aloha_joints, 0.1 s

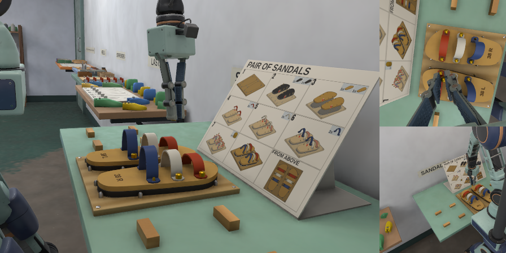R joints -14 22 -28 127 8 29 47, 410 -111 143, 5 -12 -99, -92 -39 0, 12. Torso joints 398. Base. Camera 122 -788 283, 42 88 -23, 91 -42 5
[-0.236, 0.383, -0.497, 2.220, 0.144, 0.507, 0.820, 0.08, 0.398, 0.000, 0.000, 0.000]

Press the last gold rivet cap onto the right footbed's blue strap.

[-0.194, 0.370, -0.567, 2.264, 0.137, 0.489, 0.854, 0.00, 0.398, 0.000, 0.000, 0.000]
